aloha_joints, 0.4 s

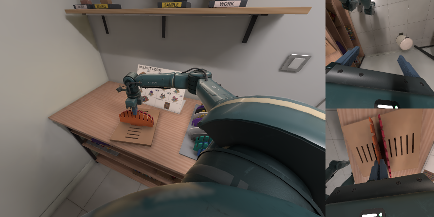R joints 78 47 -86 79 -97 80 -4, 548 -289 138, 6 5 -100, 60 -80 0, 3. L joints 168 73 -125 119 -51 115 -131, 271 330 458, 1 0 -100, 0 100 0, 110. Torso joints 468. Base. Head -45 41. Camera 89 -60 585, 54 -54 -65, -71 -71 0
[2.937, 1.269, -2.174, 2.083, -0.889, 2.010, -2.290, 1.00, 1.364, 0.819, -1.496, 1.381, -1.688, 1.388, -0.076, 0.03, 0.468, 0.000, 0.000, 0.000, -0.784, 0.707]

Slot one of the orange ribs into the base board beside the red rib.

[2.936, 1.267, -2.174, 2.082, -0.889, 2.009, -2.290, 1.00, 1.363, 0.731, -1.522, 1.270, -1.692, 1.435, -0.095, 0.00, 0.468, 0.000, 0.000, 0.000, -0.784, 0.707]
